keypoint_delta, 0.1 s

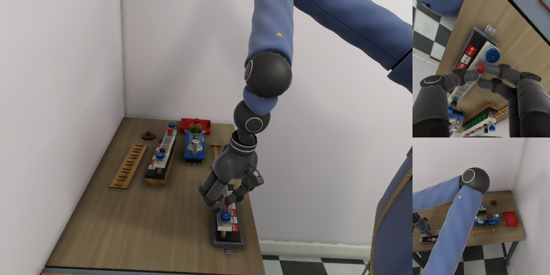R 84 523 681, -12 98 13, -86 -4 -51, 3, tips 0 -16 160, 15 14 162, -15 4 156. Base. Camera 611, 3 45 89, 100 -8 0

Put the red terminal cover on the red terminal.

R500500500496500498504500502t500504498i500493496m500500500 B500500500
